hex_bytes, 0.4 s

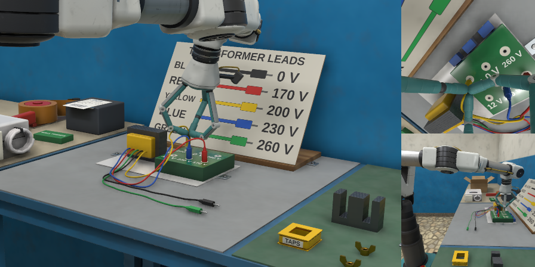R -21 382 1457, -16 97 17, -32 12 -94, 2, tips 0 -6 167, 5 3 166, -9 6 168. Camera 432, 0 24 97, 100 -2 0

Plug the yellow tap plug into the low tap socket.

82C81B8C2800800801FFF800800800800800800800800800
